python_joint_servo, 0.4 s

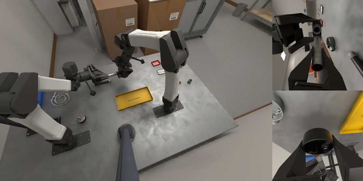R joints 26 15 94 63 60 -73, 364 -99 96, -11 50 -86, -98 -19 1, 64. L joints 20 13 137 -39 32 59, 353 19 115, 18 -97 -18, 19 22 -96, 19. Camera -96 -22 630, 48 -17 -86, -33 -94 0
right.servo_j([0.451, 0.261, 1.638, 1.102, 1.050, -1.271])
right.gripper.move(0.064)
left.servo_j([0.347, 0.222, 2.386, -0.684, 0.561, 1.035])
left.gripper.move(0.019)

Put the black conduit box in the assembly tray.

right.servo_j([0.451, 0.261, 1.638, 1.099, 1.051, -1.268])
right.gripper.move(0.054)
left.servo_j([0.393, 0.098, 2.411, -0.616, 0.602, 0.203])
left.gripper.move(0.009)
